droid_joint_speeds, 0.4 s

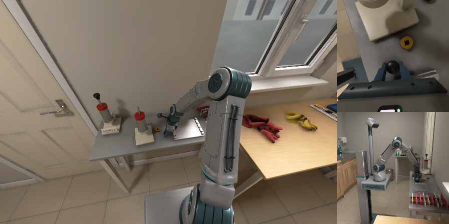R joints 26 36 33 117 -3 28 -76, 517 72 25, 5 30 -95, 98 -19 -1, 34. Torso joints 525. Base. Camera 6 137 684, 74 -12 -67, -16 -99 0

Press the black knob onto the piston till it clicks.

[0.05, -0.30, 0.07, 0.01, 0.17, 0.17, 0.18, 0.78, 0.000, 0.000, 0.000, 0.000]
